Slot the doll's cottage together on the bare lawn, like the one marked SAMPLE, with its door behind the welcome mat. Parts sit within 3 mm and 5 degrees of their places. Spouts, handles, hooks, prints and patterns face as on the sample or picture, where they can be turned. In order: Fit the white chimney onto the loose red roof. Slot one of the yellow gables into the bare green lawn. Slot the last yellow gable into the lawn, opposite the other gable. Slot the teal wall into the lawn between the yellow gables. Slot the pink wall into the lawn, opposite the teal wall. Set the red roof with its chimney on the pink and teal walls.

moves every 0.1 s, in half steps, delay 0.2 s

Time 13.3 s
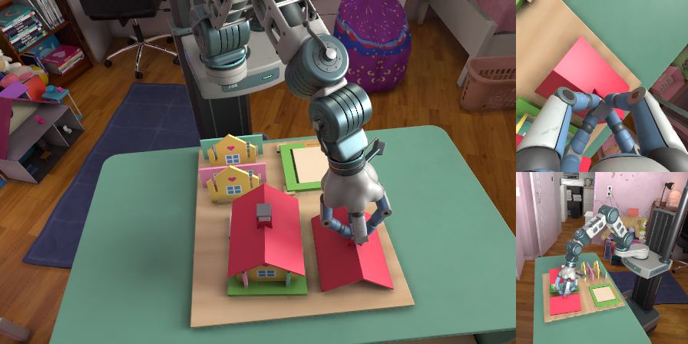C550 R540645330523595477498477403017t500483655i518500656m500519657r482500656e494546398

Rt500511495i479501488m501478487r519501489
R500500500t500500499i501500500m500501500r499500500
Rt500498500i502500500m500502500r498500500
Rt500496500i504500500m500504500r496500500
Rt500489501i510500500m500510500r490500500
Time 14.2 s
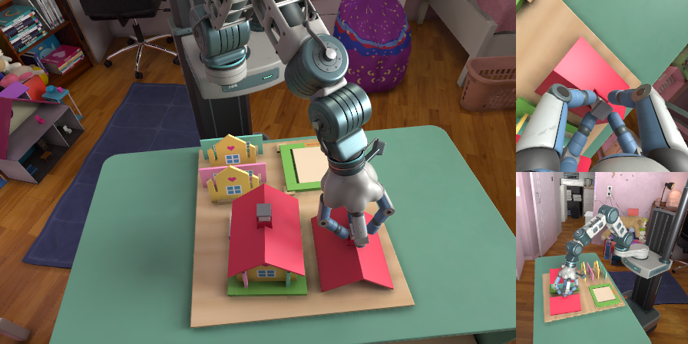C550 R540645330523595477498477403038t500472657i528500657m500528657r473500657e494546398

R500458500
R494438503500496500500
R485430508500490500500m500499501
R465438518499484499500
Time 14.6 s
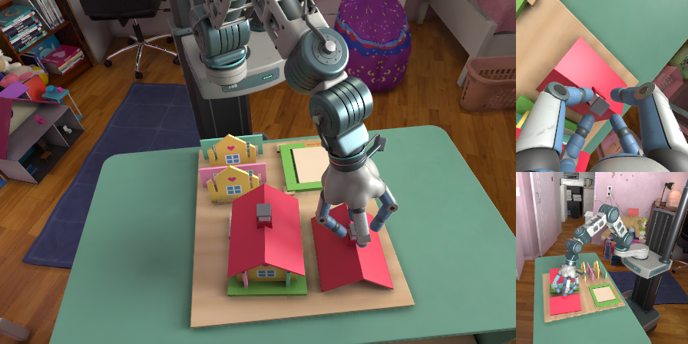C550 R540641330523594476498476403044t500469658i531500658m500532657r469500657e493544399

R446452530499480499500t500501500i499500500m500498500r501500500
R427468542501474499500t500503499i495500498m500496498r504500499
R413480550501468499500t500502500i498500500m500498500r502500501e419474533
R404488555500464497500t500503499i496500499m500495499r503500499
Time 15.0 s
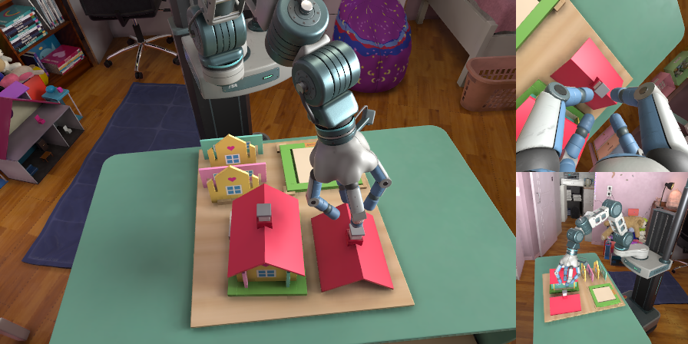C550 R533628333526594478508475403043t500469658i531500658m500531658r469500657e485538406

R401490555500462497500t500501501i500500501m500499501r500500501
R404490555501462499500
R405490556501460499500i500500501r501500500
R402488556501462499500t500501500r501500500
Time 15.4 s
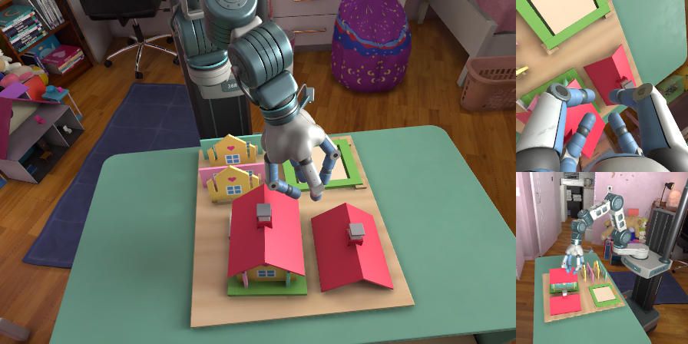C550 R514624344532594484531474409036t500472657i528500657m500527657r472500657e468533414

R403488553503462497500i499500500m500499500r502500500
R407490552503464497500
R410494549501468499500
R424506544501474499500
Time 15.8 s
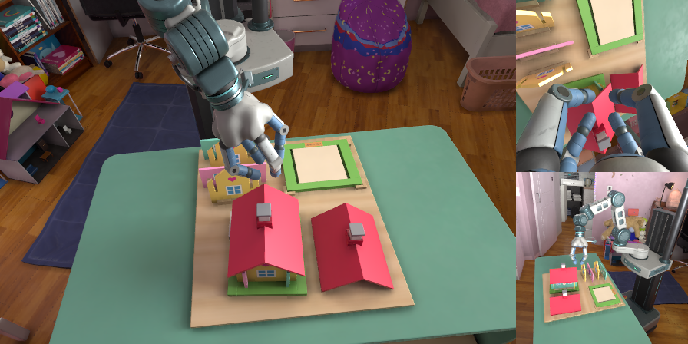C550 R494622356536593494555474421037t500472658i528500658m500528658r472500657e454530421

R443522533501480499500
R466532520501488499500
R485532508501492501500
R497520503501496501500
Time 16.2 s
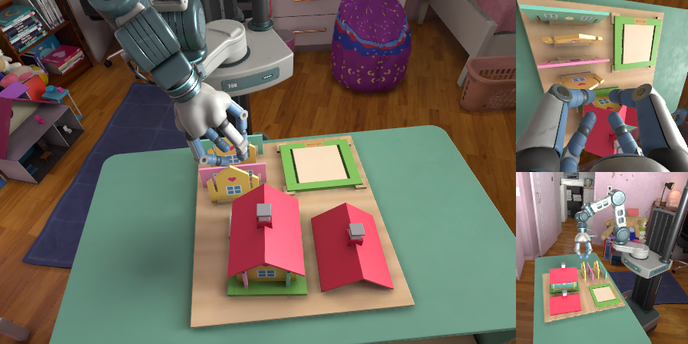C550 R478623366537593501569473433036t500473658i528500658m500527658r473500658e446530425

R500508500
hold
hold
R501520499
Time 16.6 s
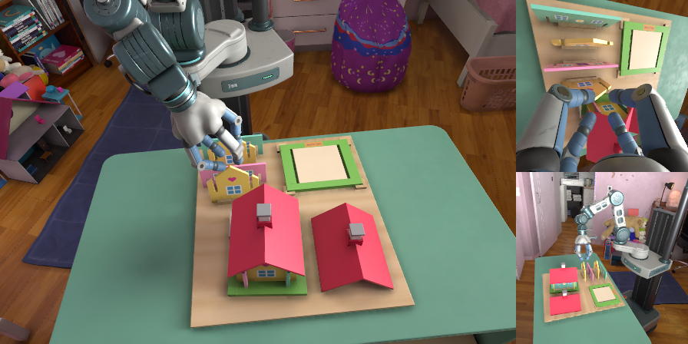C550 R476628367537593503571474435036t500473658i528500658m500527658r473500658e445531424

R501540499
R500554500
R499556501
R500548500
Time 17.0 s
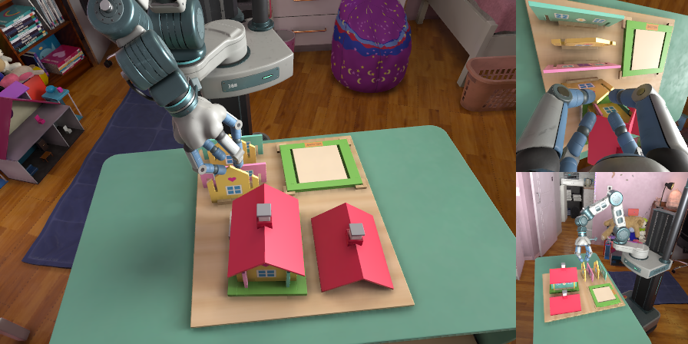C550 R476632366537593503571474435036t500473658i528500658m500527658r473500658e445531421

R500538500
R500520500
R500506500
hold
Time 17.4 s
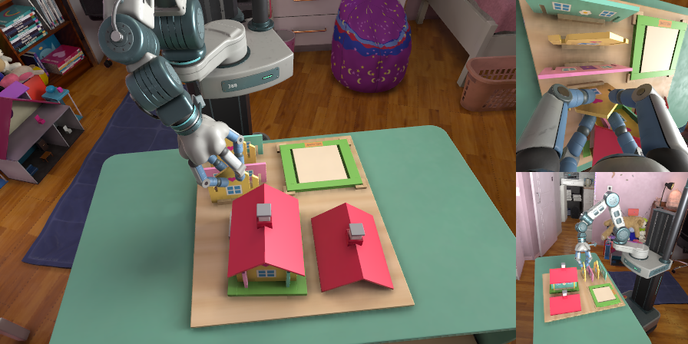C550 R476642367537593503571474435036t500473658i528500658m500527658r473500658e445534416

Rt500507500i493500500m500494500r506500500
Rt500513500i487500500m500488500r512500500
Rt500513500i487500500m500488500r512500500
Rt500504499i493500499m500493499r506500499
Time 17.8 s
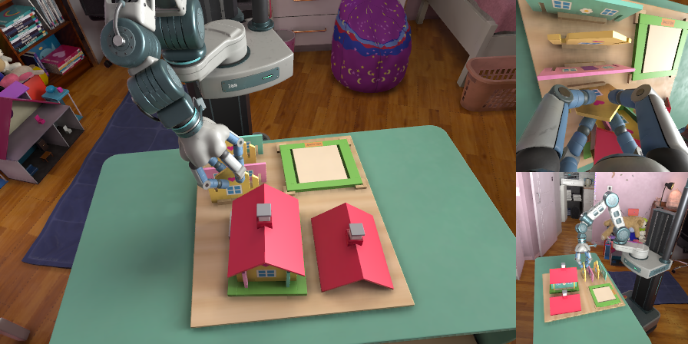C550 R476643366537593503571474435030t500476658i525500658m500525658r476500658e445534415

Rt500509496i486500494m500487494r513500494
Rt500517490i475500485m500475485r525500485
Rt500525484i465500474m500466475r535500475
Rt500524484i465500473m500465474r535500474
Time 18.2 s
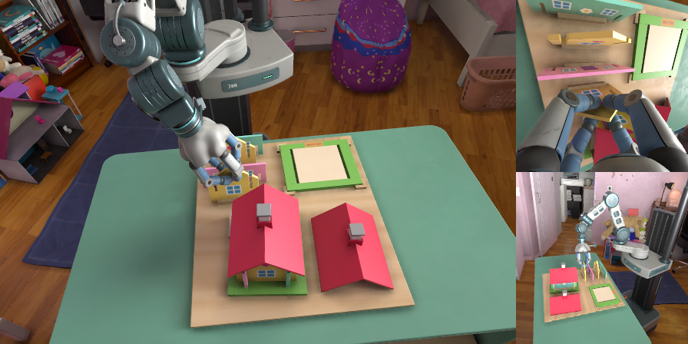C550 R476643367537593503571474435011t500485657i514500657m500515657r485500657e445534415

Ri466500474m500466475
Ri466500473m500466474r534500474
Rt500524484i465500472m500465473r535500473
R500496500
R500478500
R500456500500504500500
R500438500500514500500
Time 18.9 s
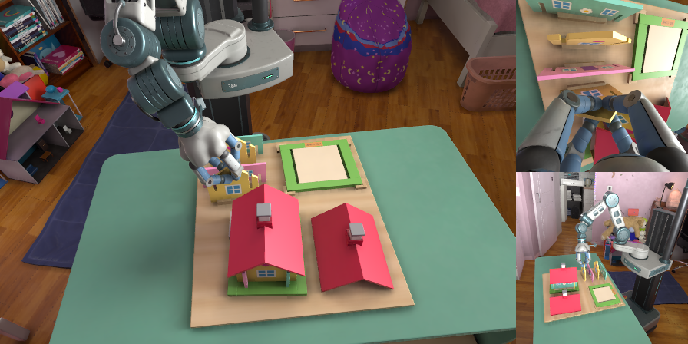C550 R476643367537593503571474435007t500487656i513500656m500513656r487500656e445534415

R501428501500522503500
R510424505500528503500
R521430508500532503500
R540446515501534501500
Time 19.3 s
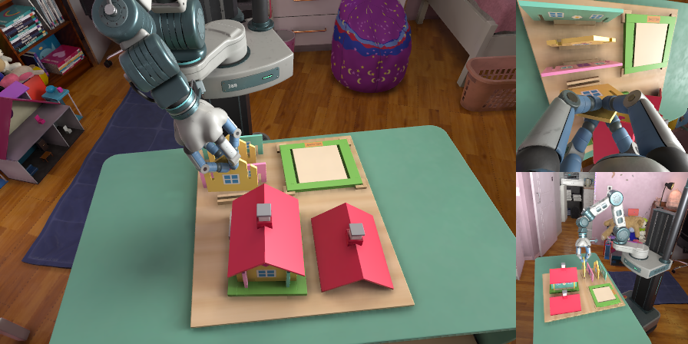C550 R476631367536593499565474429007t500487656i513500656m500513656r487500656e445530424

R559466520503536503500e519494553
R566486522503536503500
R566502522503536503500
R566510522501538501500
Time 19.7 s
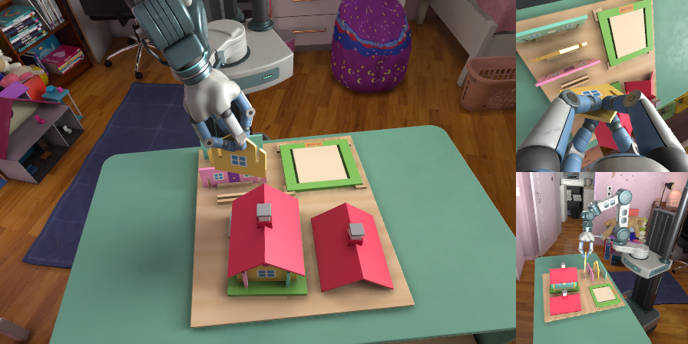C550 R484619369533594491546475415007t500487656i513500656m500513656r487500656e449528437

R566512522500538503500
R564512523501536504500
R563512521503536503500
R563512521503538503500
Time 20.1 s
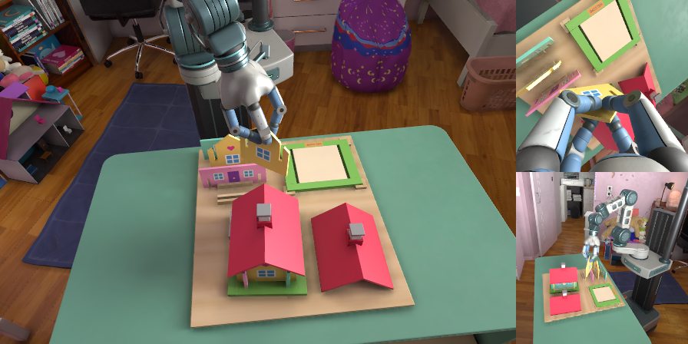C550 R498620374528595484521477405007t500487656i513500656m500513656r487500656e454528444

R563512521503538503500
R564512523501536501500
R566514522501536501500
R566512522503538503500
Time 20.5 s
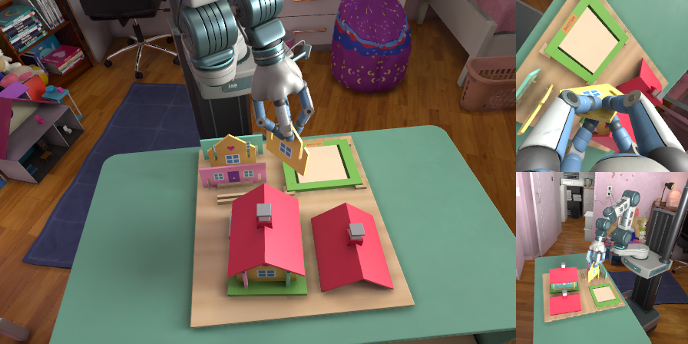C550 R511623378521595479495479402007t500487656i513500656m500513656r487500656e461528445

R566512522503538503500
R568514522501538501500
R570514523501536501500
R574514525503536500500i465499472r535499472
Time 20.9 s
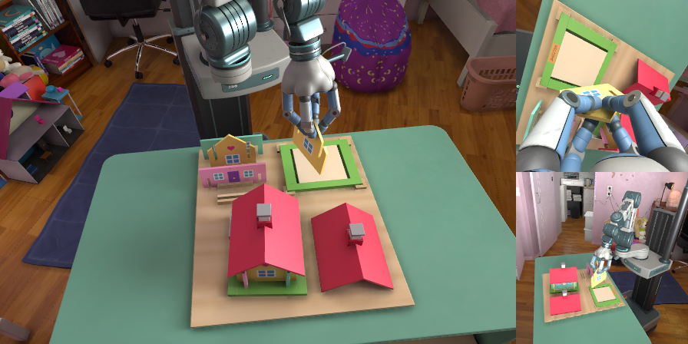C550 R525626383513596476469481407007t500487656i513500656m500513656r487500656e472528443

R574516525503534500500
R566518522503530500500
R553520517501524501500
R532522511500516500500
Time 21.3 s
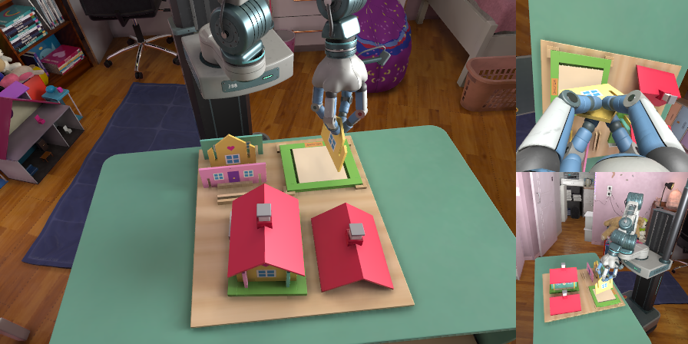C550 R540629388506597475446482418007t500487656i513500656m500513656r487500656e487528440

R514522506500510500500
R503514503
hold
hold
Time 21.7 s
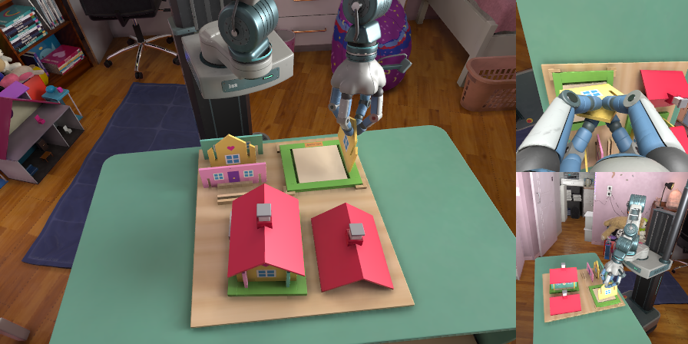C550 R547634391502597476435482426007t500487656i513500656m500513656r487500656e498529439

R499500499t500523485i465499472m500465472r535499472
R499502499i465499472r535499472
R499510499500500497500i465499472r535499472
R500516500i465499472r536499472
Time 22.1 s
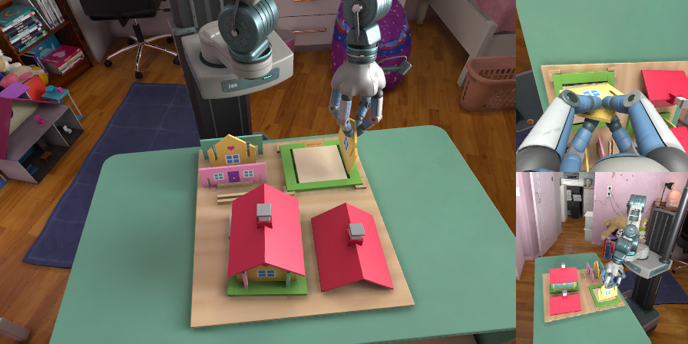C550 R547634391502597476435483426007t500487656i513500656m500513656r487500656e499529438

R500516497i464499472r536499472
R501512499i464499472r536499472
R501508499i464499472r536499472
R500506500i464499472r536499472
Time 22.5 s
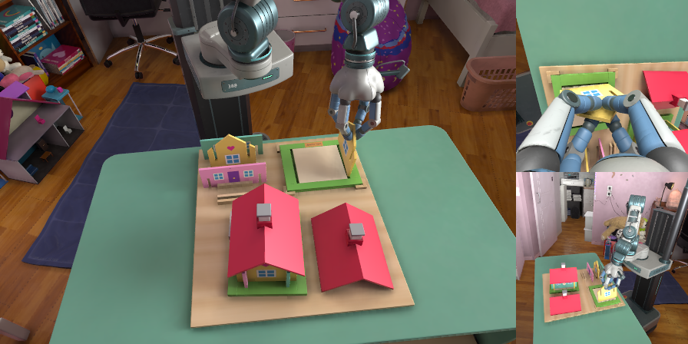C550 R547637390503597476435483426007t500487656i513500656m500513656r487500656e500529437

R499506499i465499472r536499472
R500504497i465498472r536498472
Ri464498472r535498472
Ri464498472r536498472
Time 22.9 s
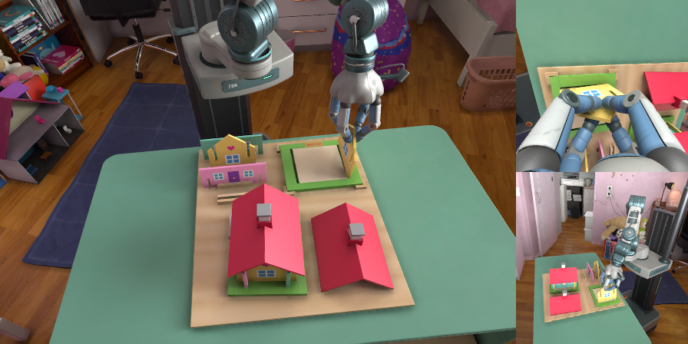C550 R548639390503597476435483426007t500487656i513500656m500513656r487500656e501529437

Ri464498471r536498472
Ri464498471r536498472
R499504501497500500500i464498471r536498472
R498508507489500499500i464498471r536498472
R498512513483498499500i464498471m500464472r536498472
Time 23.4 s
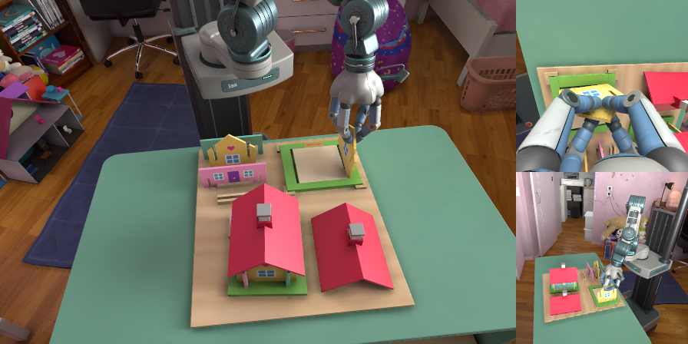C550 R548639390503597476435483426007t500487656i513500656m500513656r487500656e501529436

R499512511486498499500i464498471r536498472
R498512504i464498471r536498472
R499512501497500500500i464498471r536498472
R499514501497500500500i464498471r536498472
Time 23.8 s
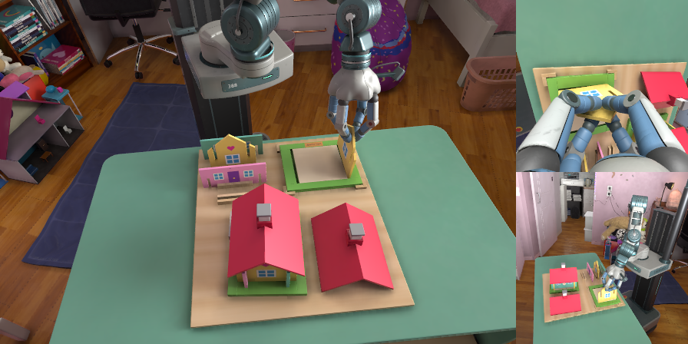C550 R548640392504594467435478427007t500488656i513500656m500513656r487500656e501529439

R500516503496500501500i464498471r536498472
R498518504494500500500i464498470m500464471r536498471
R498520507494500500500i464498470r536498471
R498522507494500500500i463498470r536498471
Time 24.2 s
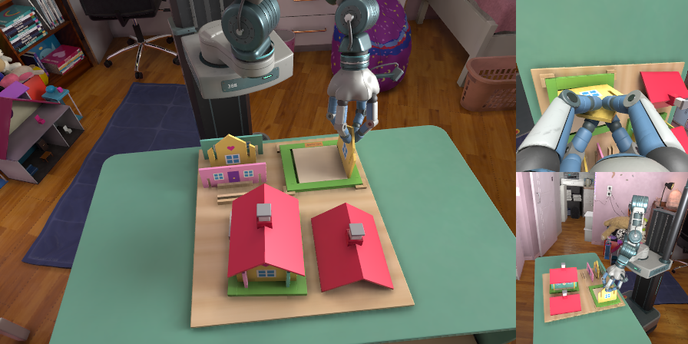C550 R548641392504594465435476428006t500488656i513500656m500513656r487500656e502529440

R498526507494500500500t500525483
R498526504494500500500i463500469m500463470r537500470
R497528503
R499530499500500503500
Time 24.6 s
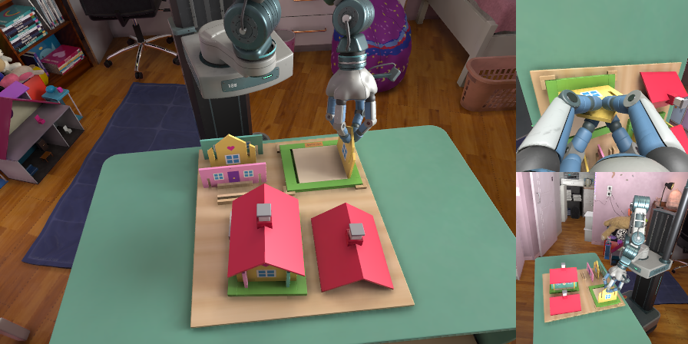C550 R548642394505592461435474429006t500488655i512500656m500513656r487500655e504529441

Rt500526482i462500468m500462469r537500469
hold
R496530498r538500469
hold
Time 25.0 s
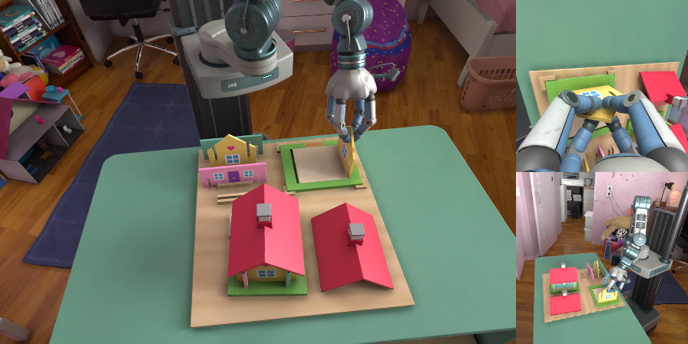C550 R548643394505591459435472429006t500488655i512500656m500513655r487500655e505529442

R496528498
R496518498
R496508498t500520487i469500477m500470478r530500478
R499506499t500507496i489500494m500489494r511500494
R499506499t500499500i501500500m500501500r499500500
Rt500497500i503500500m500503500r497500500
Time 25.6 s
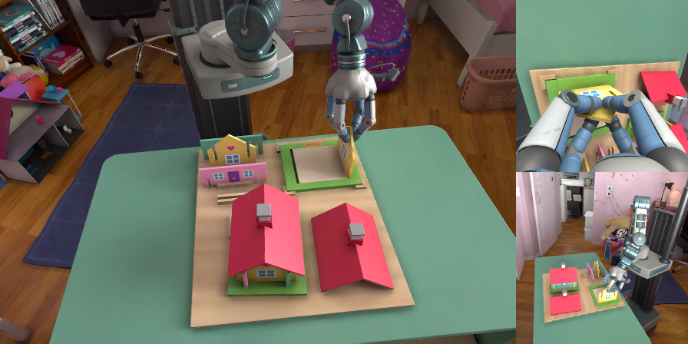C550 R547643394505592460435473429007t500488655i513500656m500513656r487500655e504529442

Rt500496500i505500500m500504500r496500500
Rt500491501i510500501m500509501r491500501
Rt500490501i511500501m500510501r489500501
Rt500492501i507500501r492500501
Rt500497501m500503501r497500501
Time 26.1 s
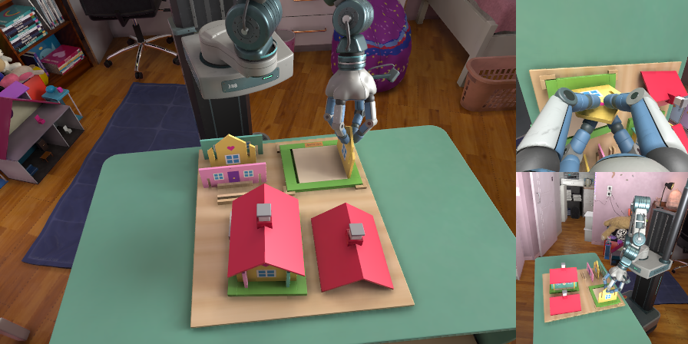C550 R547643394504592460435472429017t500482656i518500656m500518656r482500656e504529442

Rt500500501i500500501
hold
Ri499500500
hold
R500496500
R500478500
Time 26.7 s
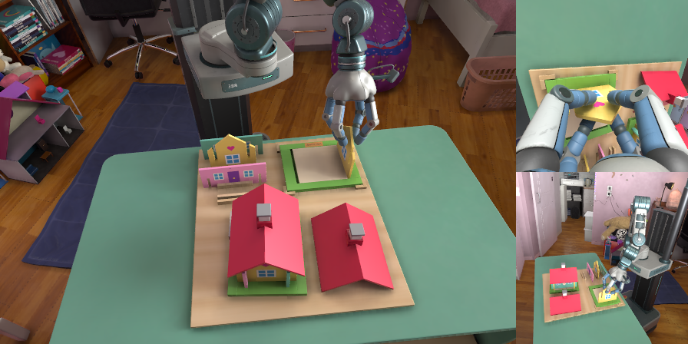C550 R547643394504592460435472429031t500475658i525500658m500525658r475500657e504529442

R500458500
R499440501
R494432500501496501500
R480434499507486502500e423498508
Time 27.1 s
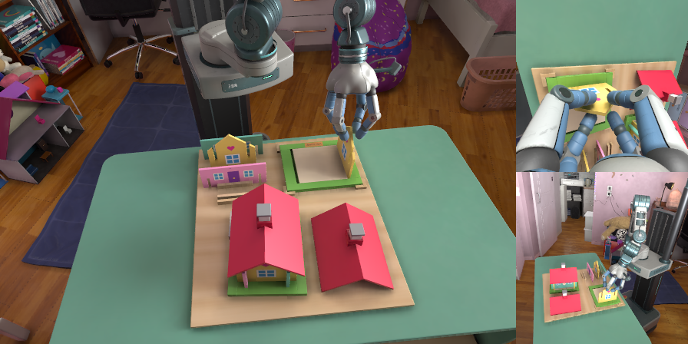C550 R547637394505592460435473429031t500475658i524500657m500525658r475500657e501528443

R465444497513476502500
R449464495515470502500
R445482496517468504500i501500500
R442494496517468506500
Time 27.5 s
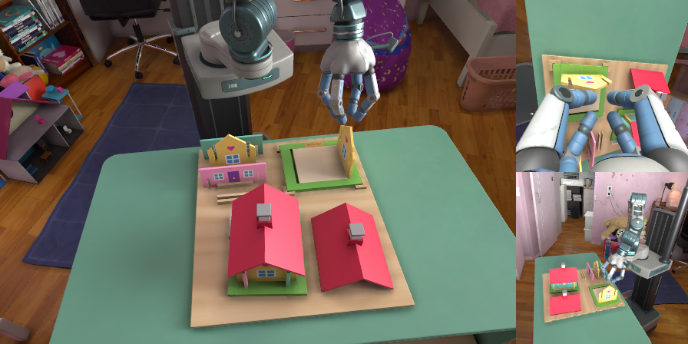C550 R542624394508594466445476420031t500475658i524500657m500525658r475500657e485528446

R442498496517468506500
R445500496517466506500
R448502496515466508500
R449502498515468511500
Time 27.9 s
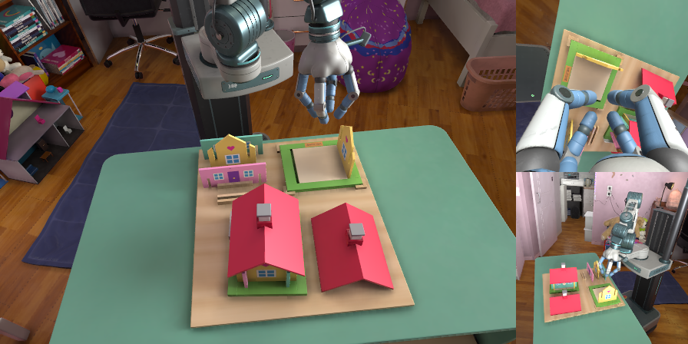C550 R530623393511597480466484407030t500475658i525500658m500525658r475500657e472528446

R451502496515468511500t500499500r499500500
R452500498515468511500
R452502498514468512500
R453502496511468512500
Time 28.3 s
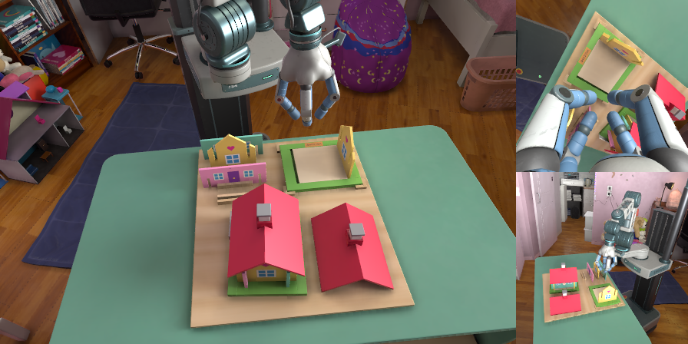C550 R519623393507599492491493401031t500475658i525500658m500525658r475500657e468528444

R455502498511468512500
R455500498511468515500
R453500499509468516500i501500500m500501500
R452502498508468515500
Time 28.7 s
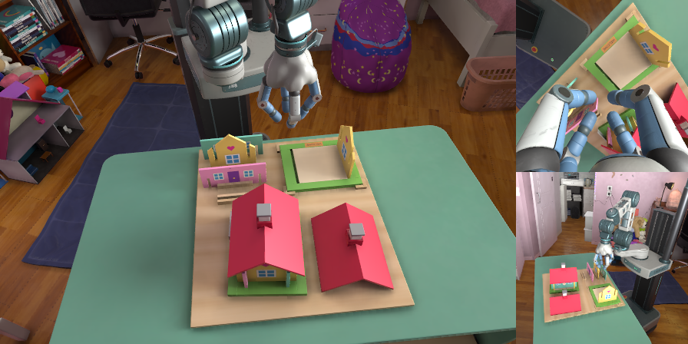C550 R509623392499600502515502401031t500474658i525500658m500525658r474500657e467528441

R452502498508468515500
R452500498506468516500
R452500498505468517500
R449502500505468517500
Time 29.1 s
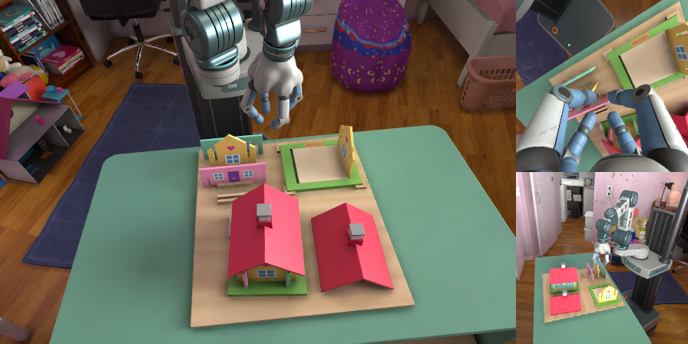C550 R499624392488599506538510408032t500474658i526500658m500526658r474500657e466528439

R446502500503466519500t500499500r499500500
R443502500502466517500
R442502499502468517500
R445506499501472516500
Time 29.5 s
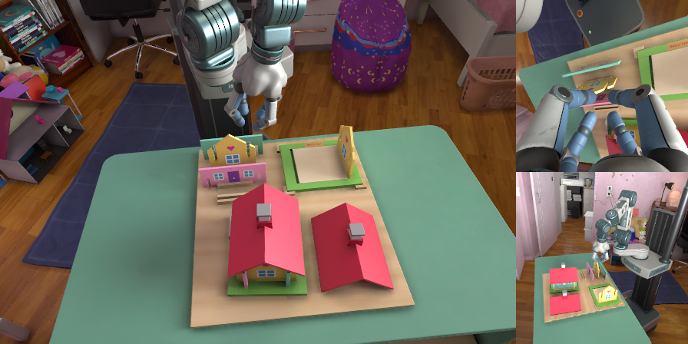C550 R487624392474597504557519420033t500474658i526500658m500526658r474500657e465528438

R453512499499476514500
R470516500498482510500
R487520501500488506500
R497514500
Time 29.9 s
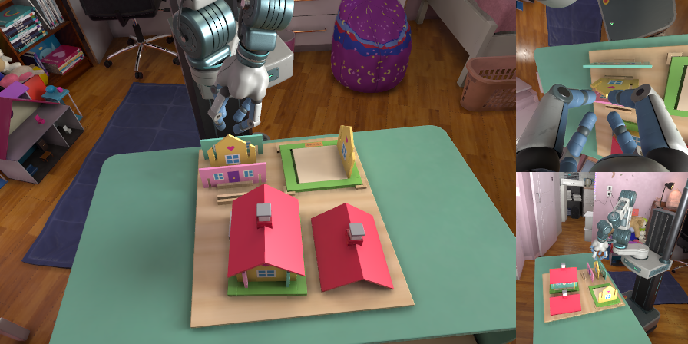C550 R476625392464593499569525432033t500474658i526500658m500526658r473500657e462528439

hold
R500500500
Re495500494
hold
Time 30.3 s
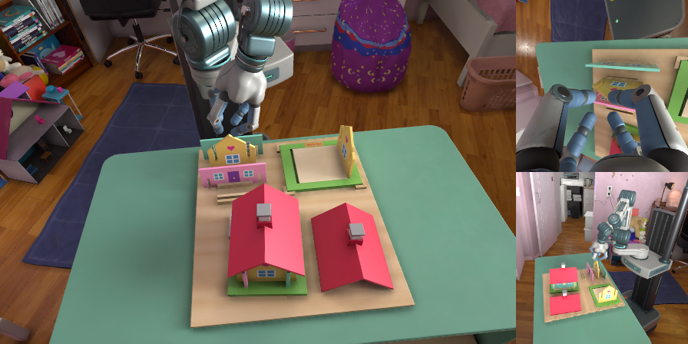C550 R475628391463593497571526435033t500474658i526500658m500526658r473500657e463528438

hold
hold
R501520501
R500542500e512502478
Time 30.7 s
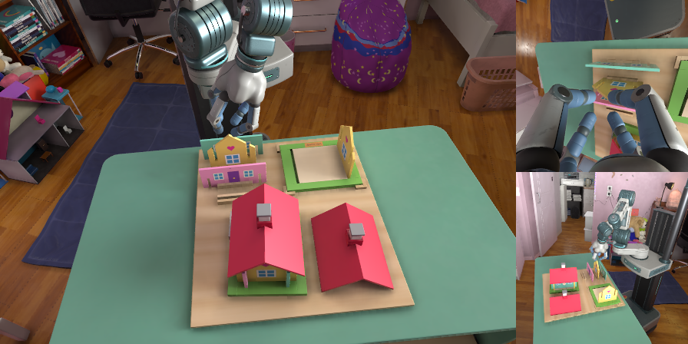C550 R475628391463593497571526435033t500474658i526500658m500526658r473500657e462528437

R500554500e517506468
R500556500e519510467
R499550501e515512472
R500538500e511510479
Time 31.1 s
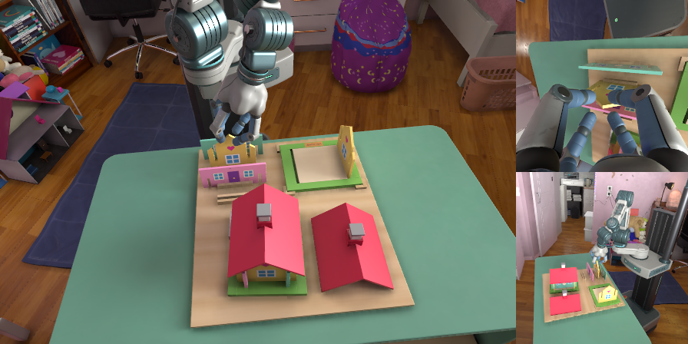C550 R475636391463593497571527435033t500474658i526500658m500526658r473500657e465528433

R500520500e506506489
R500506500e500502497
R500500500500500500500e497502500
Rt500506500i494500500m500494500r505500500
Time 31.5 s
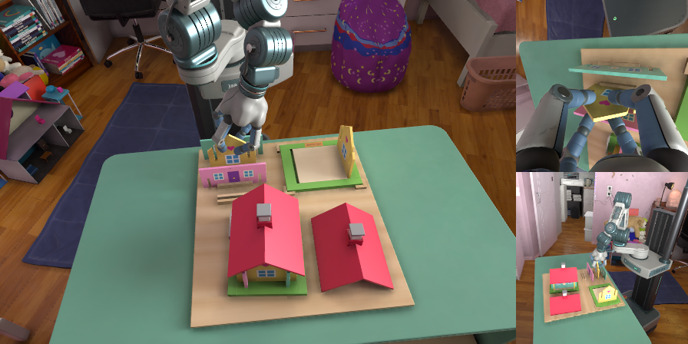C550 R475643391463593497571527435033t500474658i526500658m500526658r473500657e468530429

Rt500512500i488500500m500488500r512500500
Rt500512500i488500500m500488500
Rt500506500i494500500m500494500r511500500
Rt500505500i494500500m500497500r505500500
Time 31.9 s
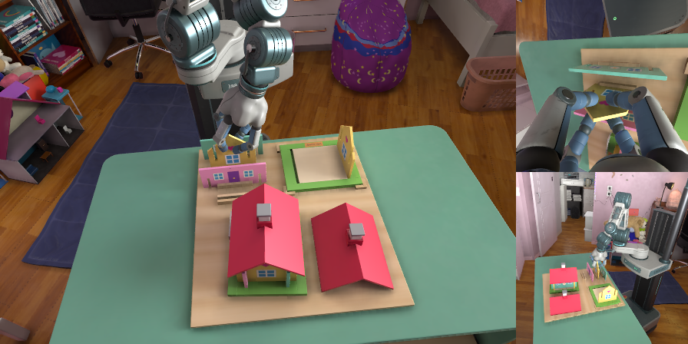C550 R475643391463593497571527435019t500481658i519500658m500519658r480500658e467530429

Rt500506497i492500496m500491496r507500496
Rt500515492i478500487m500478487r519500488
Rt500520486i470500478m500469478r529500479
Rt500517489i474500482m500473482r525500483
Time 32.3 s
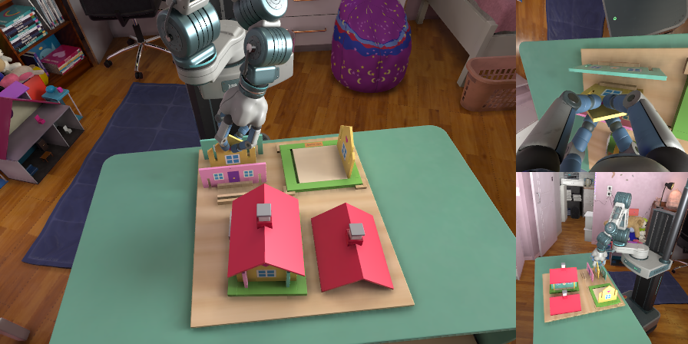C550 R475643391463593497571527435010t500486658i515500658m500515658r485500658e467530429

Rt500516490i475500484m500474483r524500484
Rt500519489i471500480m500470480r528500481
Rt500521487i469500477m500467476r531500478
Ri468500477
R500496500
R500478500500498500500
R501456501500494500500
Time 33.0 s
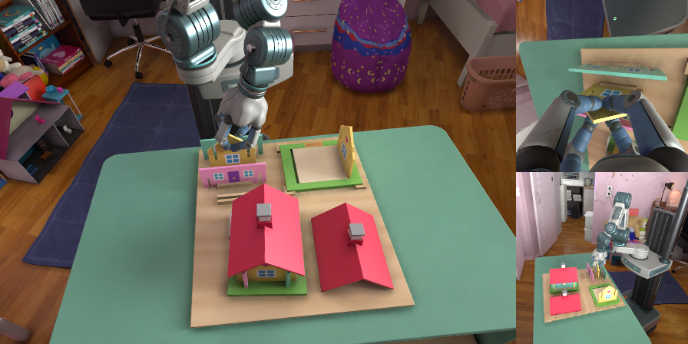C550 R475643391463593497571527435007t500487656i513500656m500513657r486500656e467530429

R501442501499482499500
R503440500500470497500
R507444502502464496500
R514450501502462496500
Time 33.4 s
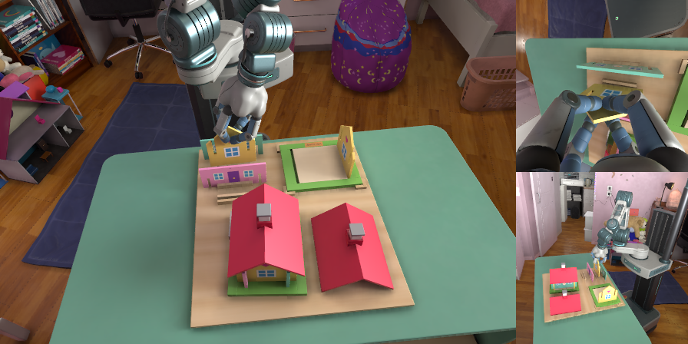C550 R475635391464593494575526439007t500487656i513500656m500513657r486500656e462529433

R523458498501462499500
R531466496501462499500
R537478496503462497500
R540486496503462497500
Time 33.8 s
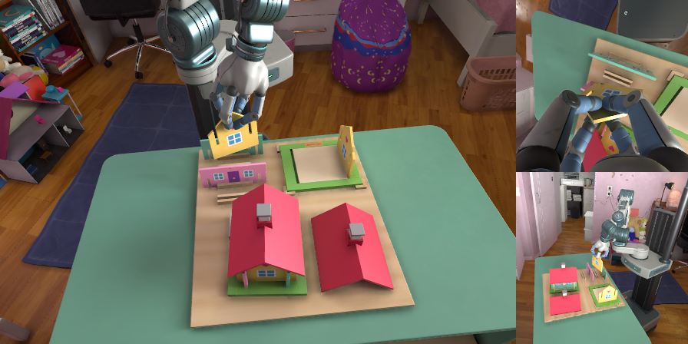C550 R478625391469594486590524462007t500487656i513500656m500513657r486500656e453528440

R543494496502462496500
R543498496502464496500
R541502498503462497500
R540502496503462497500
